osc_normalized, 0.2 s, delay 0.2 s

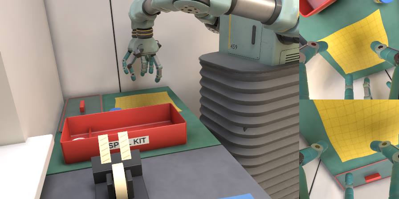R 372 -364 132, 13 9 -99, 85 51 15, 88, tips 0 -52 147, 45 26 147, -44 26 147. L 402 -177 163, -3 -11 -99, 99 -16 -1, 88, tips 0 53 147, 45 -26 147, -45 -26 147. Base. Camera 754 715 435, -34 -87 -36, -92 39 -7

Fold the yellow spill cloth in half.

[-0.017, 0.000, -0.021, 0.029, 0.046, -0.105, -0.23, 0.000, 0.000, 0.000, 0.000, 0.000, 0.000, 0.000, 0.000, 0.000, -0.021, -0.055, -0.076, -0.011, 0.018, 0.225, -0.24, 0.000, 0.000, 0.000, 0.000, 0.000, 0.000, 0.000, 0.000, 0.000, 0.000, 0.000, 0.000]
